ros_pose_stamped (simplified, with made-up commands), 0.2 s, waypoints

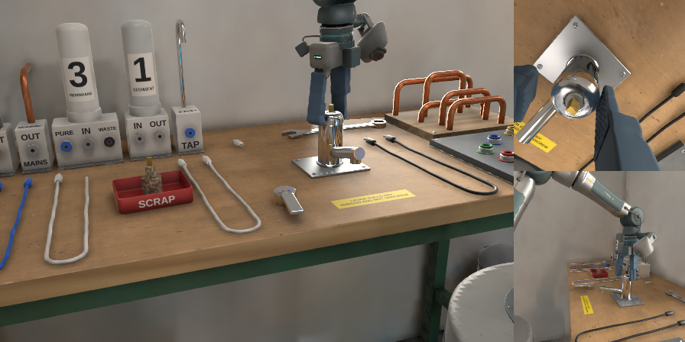R 550 139 107, 2 -5 -100, 58 -81 5, 62. Camera -400 479 360, 92 -16 -35, -19 -98 -3
pose: {position: {x: 0.5501, y: 0.1394, z: 0.1074}, orientation: {x: 0.952, y: 0.303, z: 0.002, w: 0.027}}
gripper: {position: 0.0622}

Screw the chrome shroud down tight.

pose: {position: {x: 0.5505, y: 0.1391, z: 0.1220}, orientation: {x: 0.952, y: 0.305, z: 0.001, w: 0.025}}
